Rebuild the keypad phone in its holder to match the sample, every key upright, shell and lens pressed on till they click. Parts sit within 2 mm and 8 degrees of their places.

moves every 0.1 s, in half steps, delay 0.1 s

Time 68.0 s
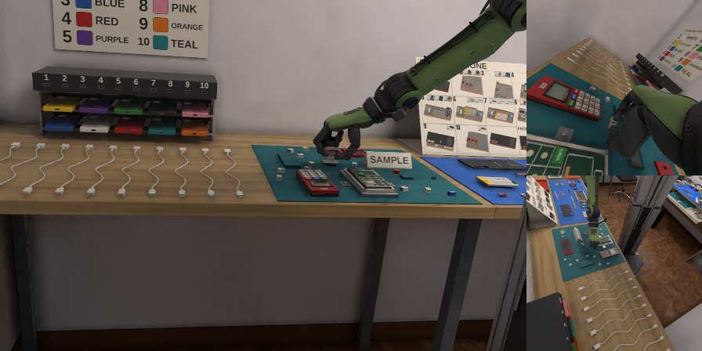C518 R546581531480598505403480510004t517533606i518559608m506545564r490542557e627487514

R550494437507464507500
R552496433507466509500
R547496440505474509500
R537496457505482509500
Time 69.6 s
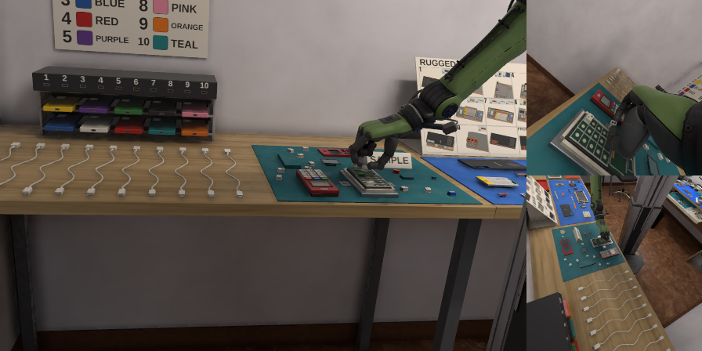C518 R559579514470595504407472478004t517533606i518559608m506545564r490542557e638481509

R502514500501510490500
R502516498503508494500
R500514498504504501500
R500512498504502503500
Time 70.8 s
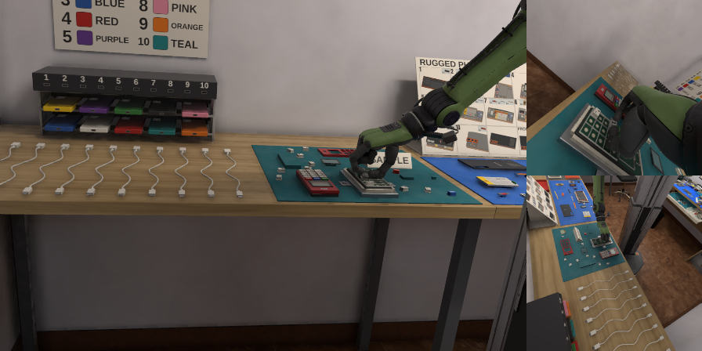C518 R560584513472596509405474482003t517533606i518559608m506545564r490542557e638485504

hold
Rt500502499i501497499
Rt500501500i500499500
Rt500499500i500501500
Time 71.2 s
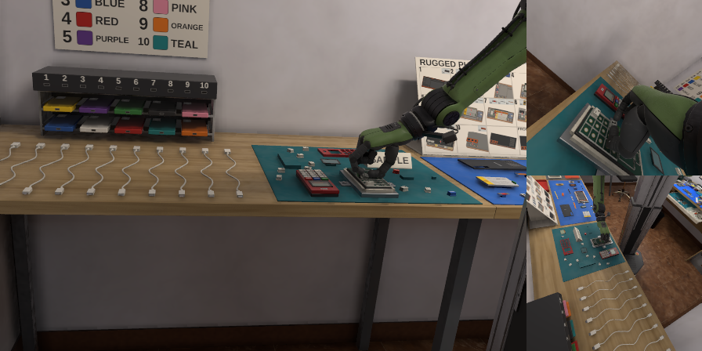C518 R560584513473596509405474482003t517533606i519559608m506545564r490542557e638485504

Rt500497500i499502500
Rt500496501i499504500
Rt500497500i499505500m500499504r500499503
Rt500498500m500500506r500499505
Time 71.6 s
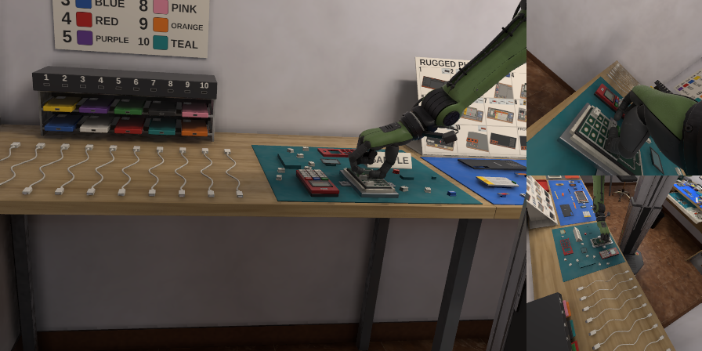C518 R560584513473596509405474482008t517530607i518562608m506545564r490542557e638485504

Rm500500506r500499505
Rm500500506r500499505
Rr500499504
Rm500500502r500499503
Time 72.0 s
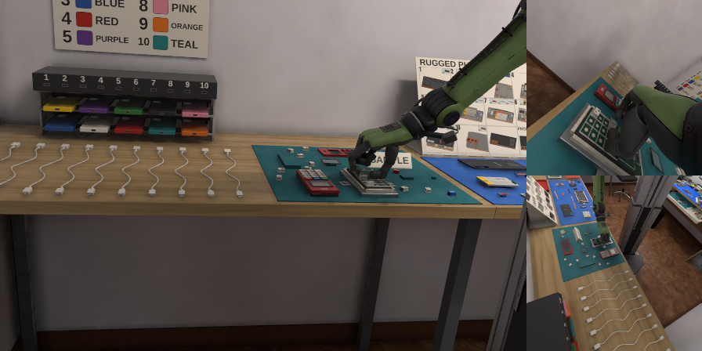C518 R560584513473596509405474482010t517529606i517565608m506544572r490541563e638485504

Rm500500501
Rm500500501r500500501
R500498500t500501500
R500488500500494500500t500503499i500497499m500500499r500500499
R497480504500490500500t500502500i500498500m500500501r500500501
R479480521498496500500t500502499i500498499m499500500r500500499
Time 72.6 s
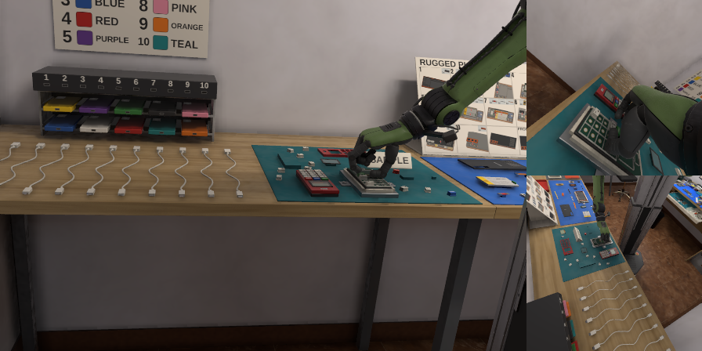C518 R560583513472596508405474481009t517530606i518565608m506544574r490540566e638484505

R458486540494510497500t500500501i500500501m500500501r500500501
R442494552490522497500t500501499i500498499m500500499r500500499
R439498556490530497500t501502499i501496499m500500497r500500497
R441502554490534499500t500499500i500499500m500500501r500500501
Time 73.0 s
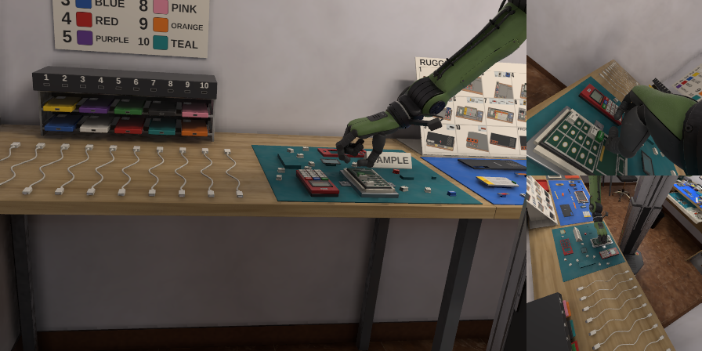C518 R553580520474596506404475487007t517531606i518563608m506543574r490540566e634483511

R446502551490534500500t500499501i500501501
R450502547490534500500m500500502r500500502
R452504547490536500500
R457508542490536502500
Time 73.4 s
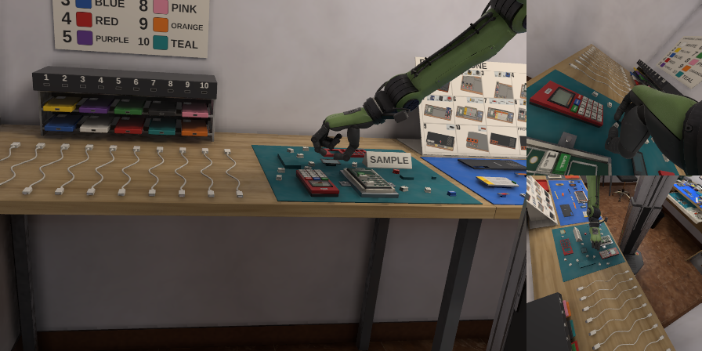C518 R541580533477597504404476517007t517531606i518563608m506543574r490540566e625490513

R462512537490534502500
R474522524492528501500
R484528512494522499500
R491522505496514499500
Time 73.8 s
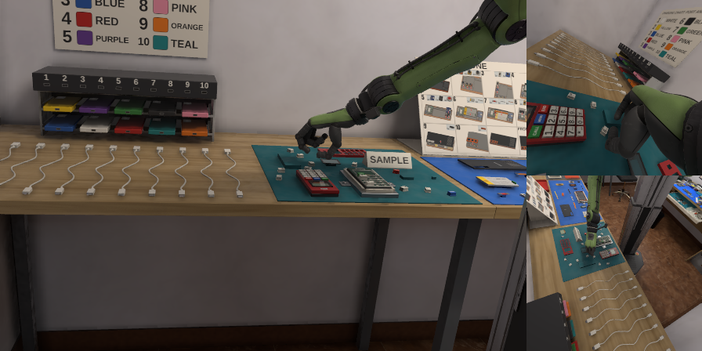C518 R534583539476597502410477538007t517531606i518563608m506543574r490540566e621495511

R496508501
hold
hold
hold
hold
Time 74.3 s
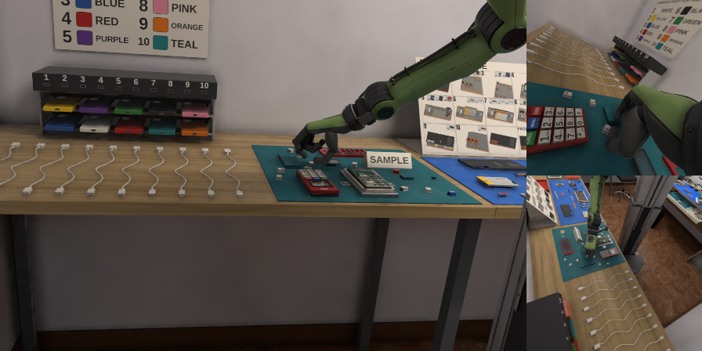C518 R533585539476597502413478544007t517531606i518563608m506543574r490540566e619498509

hold
R499514496502500500500
R497526493
R497526493502500502500
R496516497
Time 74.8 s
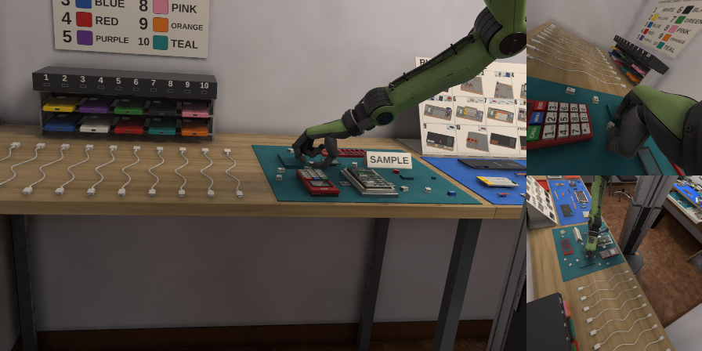C518 R533589539476597503413477544007t517531606i518563608m506543574r490540566e618500506

R500510500
hold
hold
Rt500504500i500497501
Rt500505500i500496501
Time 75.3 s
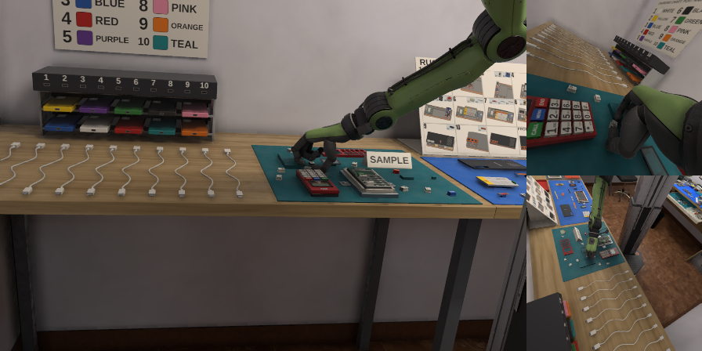C518 R533590539475597503413476544006t517531606i518562607m506543574r490540566e617502505

Ri500496501
Ri500495500
Rt500497500i501495500
Ri501495500
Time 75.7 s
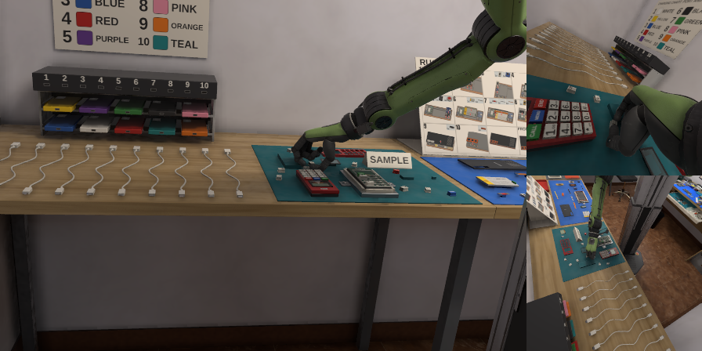C518 R532590539475597503413476544001t517535607i518560608m506543574r490540566e617502505

Ri500496501
Ri500496501
Ri500496501
Rt500501500i500500501
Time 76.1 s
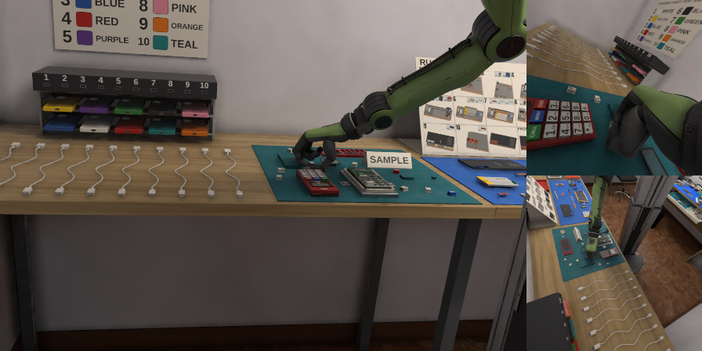C518 R532590539475597503413476544001t517532607i519555607m506543574r490540566e617502505

Rt500504498i500499499m500500499r500500499
Rt500505498i500498499m500500497r500500497
R504498501e500494498
R502482500i500498500m500500497r500500497e500480498
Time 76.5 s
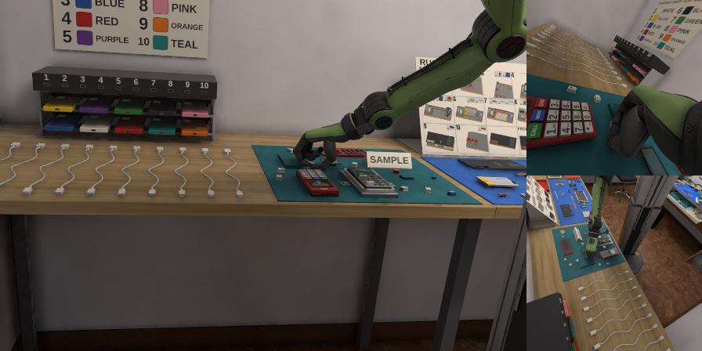C518 R533590539475597503413476544000t517537605i519552606m506543572r490540564e617502505

R500464500t500502500i500498500m500500497r500500497e500464500
R500458500m500500497r500500497e500458500
R500464498t500503502i500500502m500500504r500500504e498464498
R500480498t500504501e496478497
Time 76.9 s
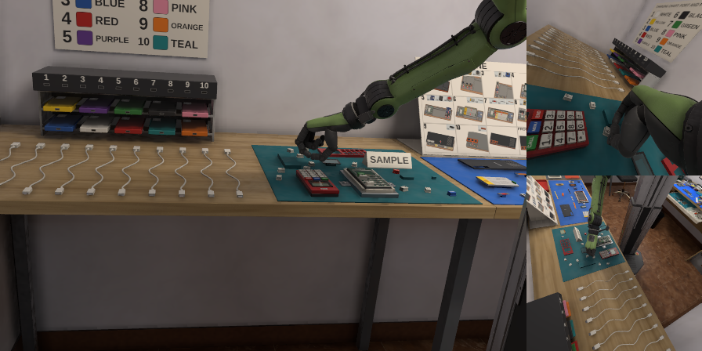C518 R533583539475597503413476544000t517538605i519550606m506543569r490540561e617496505

Rt500504501
Rt500501500
Rt501503498i501496498m500500499r500500499
Rt501504497i501495497m500500497r500500497
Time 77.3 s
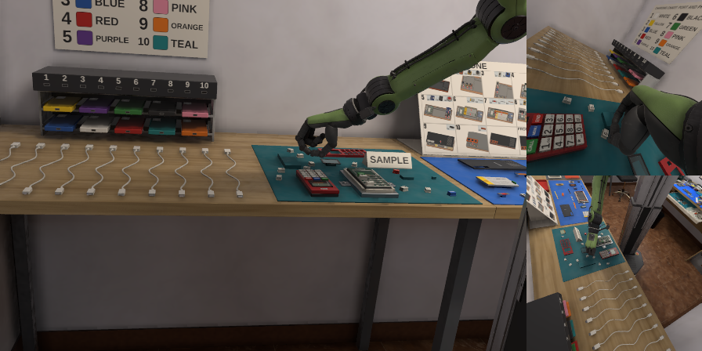C518 R533582539475597503413476544000t517540607i519552608m506543574r490540566e617493505

hold
Rm500500497r500500497 B496500493
Rm500500497r500500497 B487500478
R504500501500500500500m500500497 B478501462
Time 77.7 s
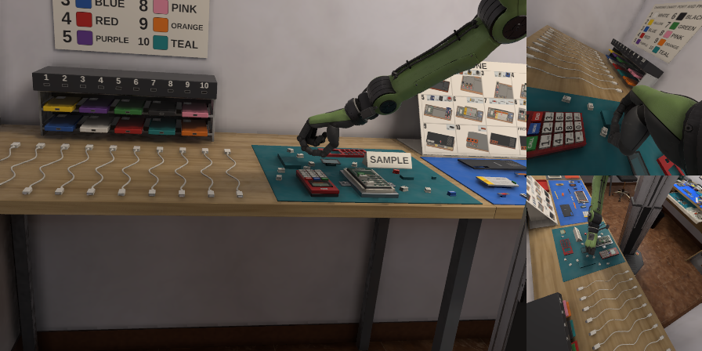C518 R536582539476597504414477545000t517540606i520551608m506543570r490540562e618493504

Rm500500497r500500497 B474501457
Rm500500497r500501497 B477501465
R498498500 B486500480
Rm500501498
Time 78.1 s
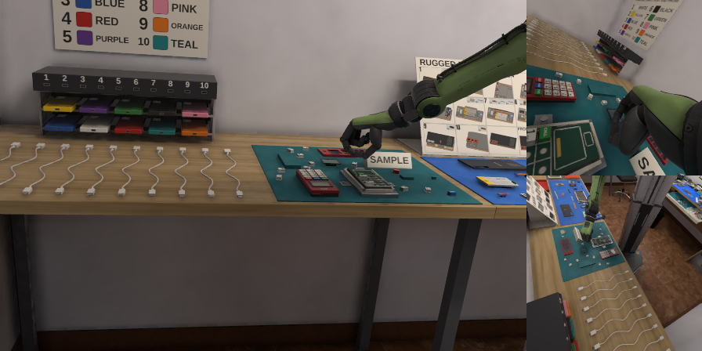C518 R562581542476597507420476555000t517540606i520551608m507543566r490541558e638493498

R488502502r500501499
Rm500501499
hold
hold
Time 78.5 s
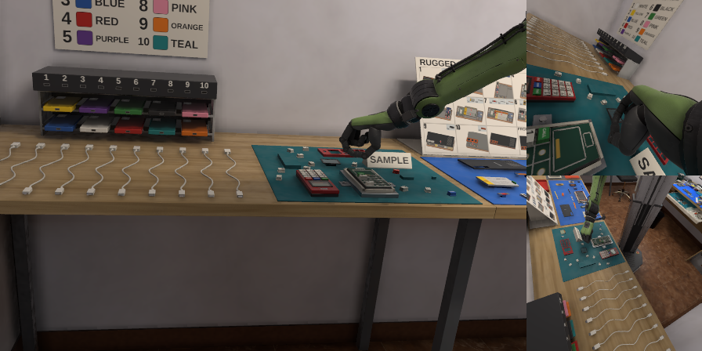C518 R560582543476597507420477555000t517540606i520551608m506544565r490542557e640493498

hold
hold
hold
hold
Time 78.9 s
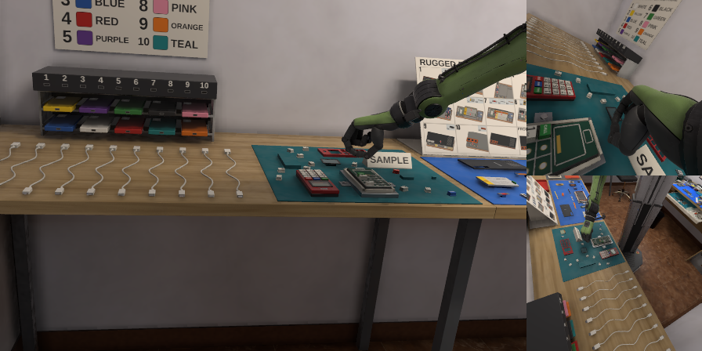C518 R561582543476597507420477555000t517540606i520551608m506545565r490542557e640493497

R502500498498502500500
R503500492492510497500
R504500486487518494500
R503500482483526493500
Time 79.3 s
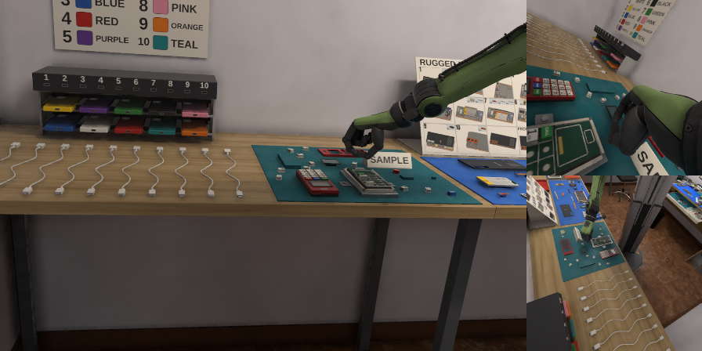C518 R562582542478597504423480560000t517540606i520551608m506545565r490542557e640493497

R503500478481530493500
R506500477481532493500
R507498479483532493500
R505498481483534493500
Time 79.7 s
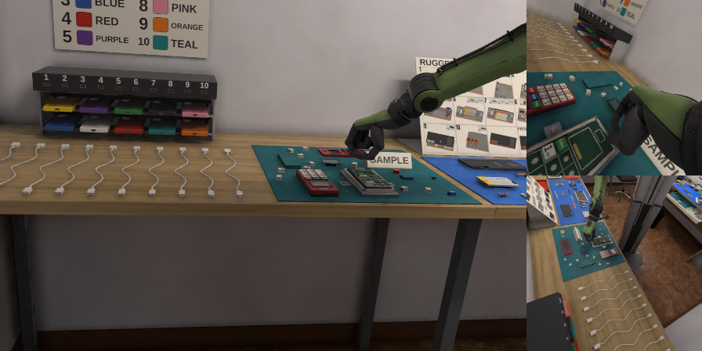C518 R563582537483598495438493578000t517540606i520551608m506545565r490542557e641493495

R503498482485534494500
R502500484486534496500
R504500484486534496500
R506500485486536496500
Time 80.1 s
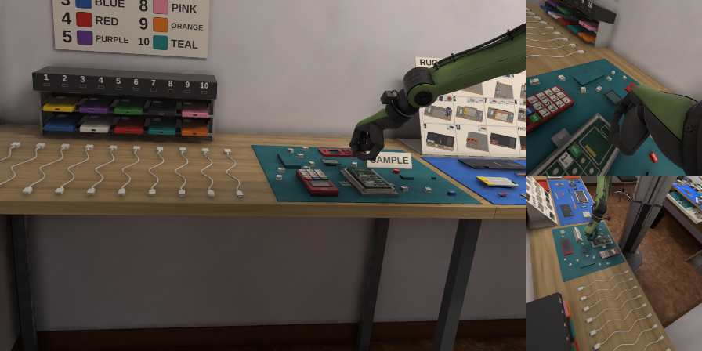C518 R564582532484598488459505591000t517540606i520551608m506545565r490542557e641495493

R505498482488536496500
R505498482488536496500
R504500484488536496500
R504500486491536495500
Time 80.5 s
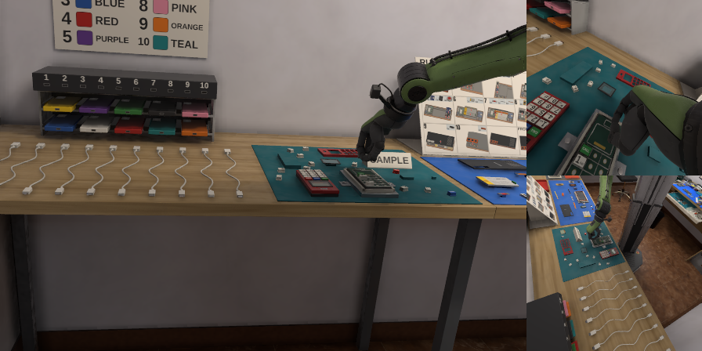C518 R566581529483597484486514598000t517540606i520551608m506545565r490542557e640497491

R504498484491536495500
R504498484492536497500
R504500486492536497500
R504500484493538495500
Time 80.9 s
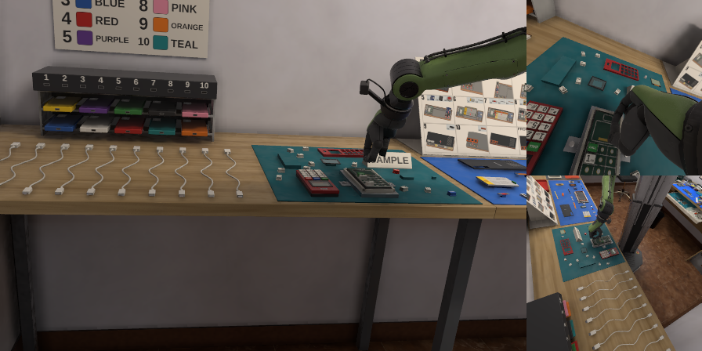C518 R566581525481596482513521597000t517540606i520551608m506545565r490542557e637500488

R504500484493538495500
R504498484495538495500
R504500484495536495500
R504500484497536495500
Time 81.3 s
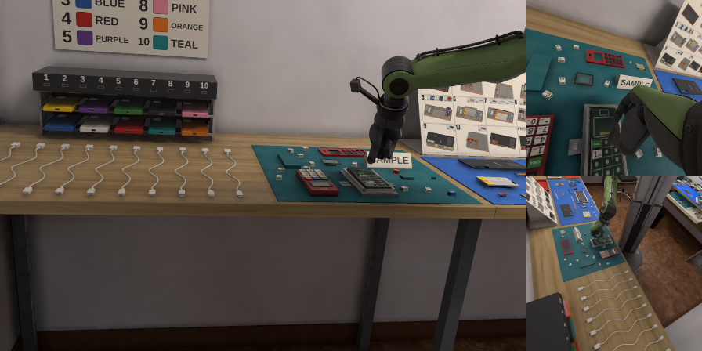C518 R567581522479596483541524588000t517540606i520551608m506545565r490542557e633502486

R504498484497538493500
R506498485497538493500
R504500484499536494500
R505500482499536494500
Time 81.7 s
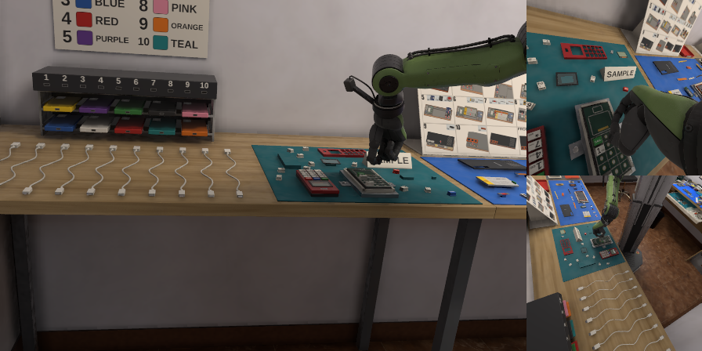C518 R568581518479597487567524571000t517540606i520551608m506545565r490542557e628506483

R505498482499538492500
R505498482500538490500
R503500482500536490500
R503500482501536490500
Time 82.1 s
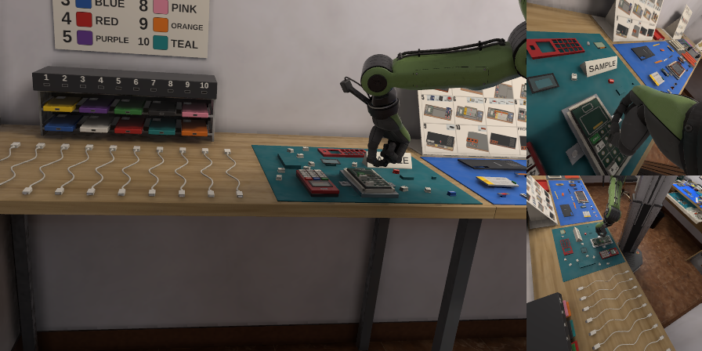C518 R569580515481598492583520552000t517540606i520551608m506545565r490542557e624508481

R503500482503536490500
R503500482503536490500
R503498482504536488500
R503498482504532488500
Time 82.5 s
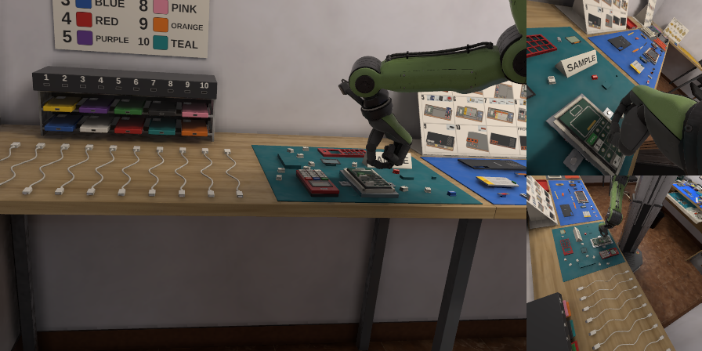C518 R570580511488599499596512524000t517540606i520551608m506545565r490542557e616510479

R500498486503526490500
R501500492501516492500
R501500496
R500500498500500500500
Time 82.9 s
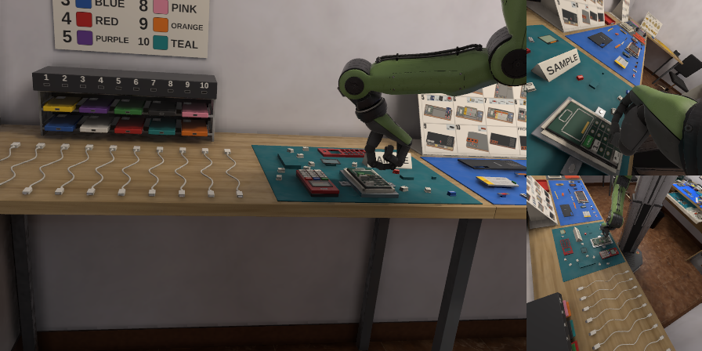C518 R570580509494600502599506512000t517540606i520551608m506545565r490542557e612511478

hold
R500500500
hold
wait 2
R500506502
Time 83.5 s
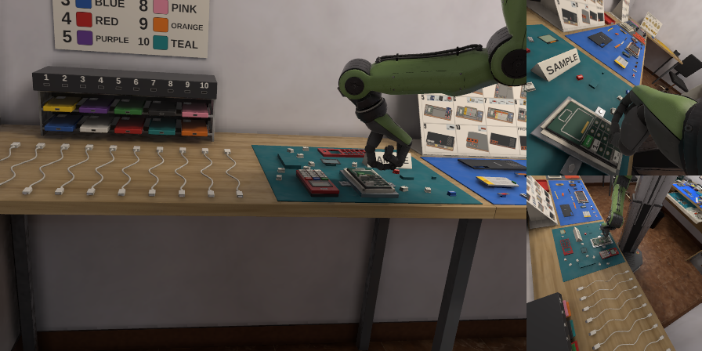C518 R570580509493600502599506512000t517540606i520551608m506545565r490542557e612511478

R498512502500500502500
R498514500
R500514500
R502512500
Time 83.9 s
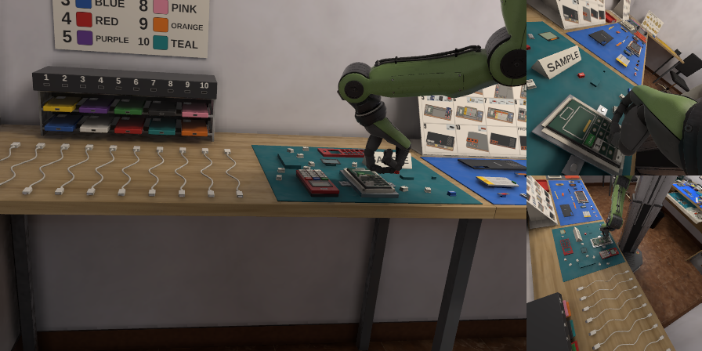C518 R570583509492600502599507512000t517540606i520551608m506545565r490542557e612511478

R500508500
R500504500
hold
R502500502
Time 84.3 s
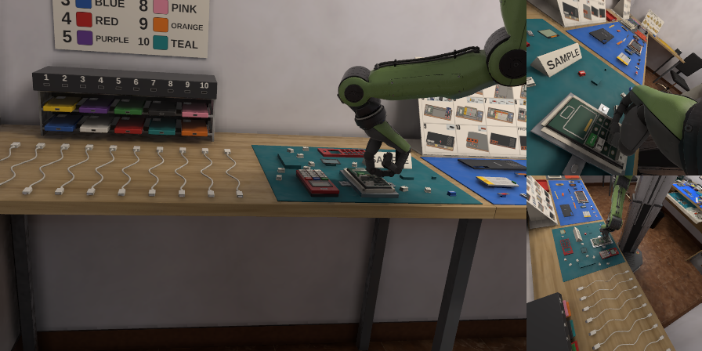C518 R570584509492600502599507512000t517540606i520551608m506545565r490542557e611511478

R503500505
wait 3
Rt500502498i500498498r500500501
Rt500497501i499505500m500499504r500499504
Rt500491500i498512500m500500506r500498507
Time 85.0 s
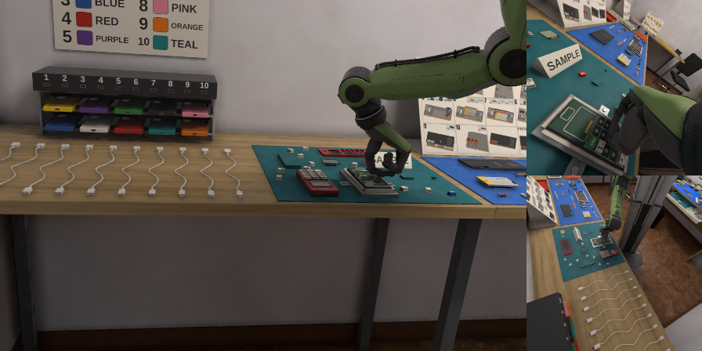C518 R571584510493600502599507512000t517540606i520551607m506545565r490542557e612511478

Rt500489502i498513501m500500506r500498507
Rm500501504r500499505
Rt500496500
Rm500499503
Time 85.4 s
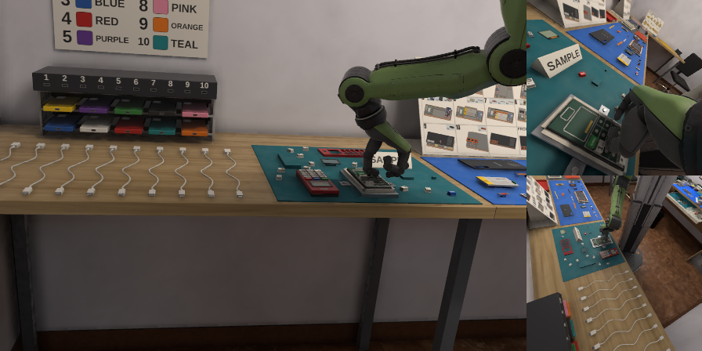C518 R571584510492600502599507512009t517530607i518564608m507544571r490540565e612511478

hold
hold
hold
R504490499500498498500t500499500i500502500
R512482498
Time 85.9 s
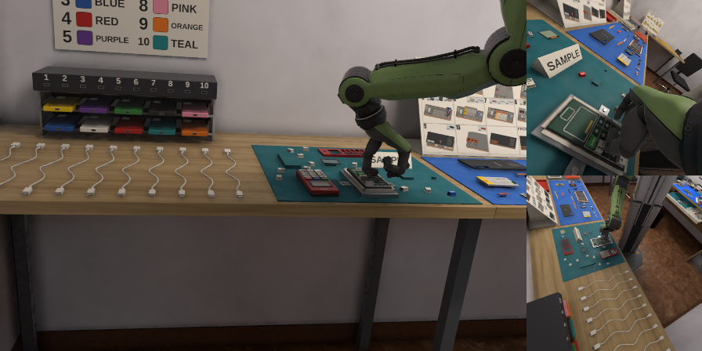C518 R571584510493600502599507512010t517529606i518565608m507543574r490540566e612511478

R541490496501494496500
R572502495503490494500t500499500
R596510496503488494500
R608512496503488494500
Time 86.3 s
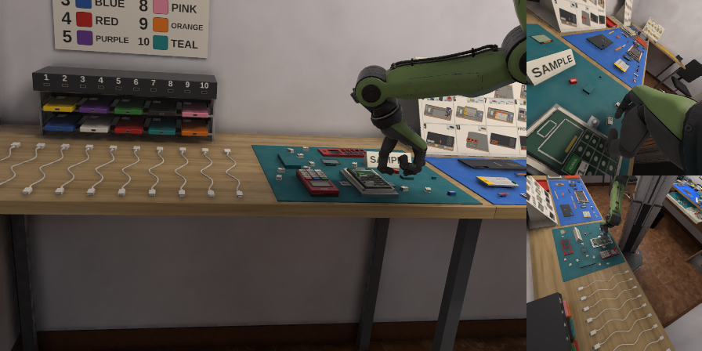C518 R582583509496600503598504518012t517528606i518566608m507543574r490540566e620510478

R610512492503486494500
R608508492501486494500
R588504493501490494500
R559500495501494496500
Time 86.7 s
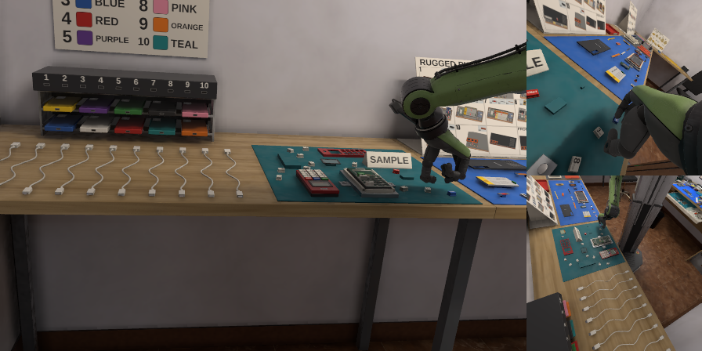C518 R605585508500600504596499527012t517528606i518567608m507543574r490540566e639503477

R531500497
hold
hold
hold
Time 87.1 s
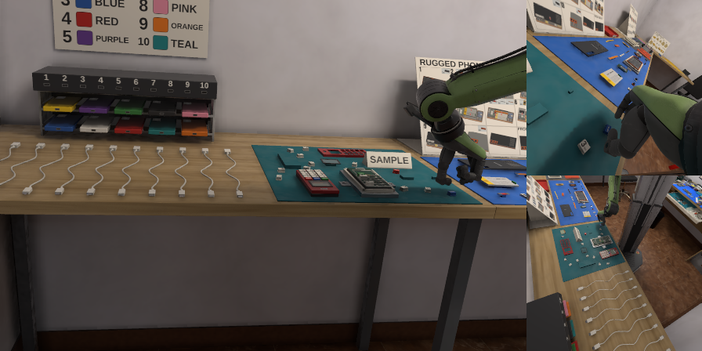C518 R611585507500600504596498529012t517528606i518567608m507543574r490540566e645499476

hold
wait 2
R500488498
R500478498502500498500
R500476500
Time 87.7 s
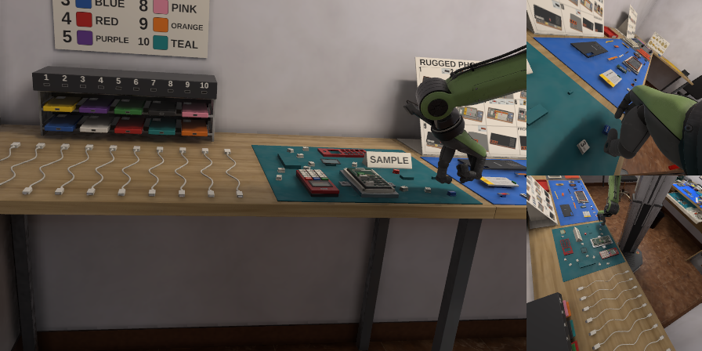C518 R611583507501600504596498529012t517528606i518567608m507543574r490540566e645499476

R498480500
R498488500
R500496500500500500500
hold
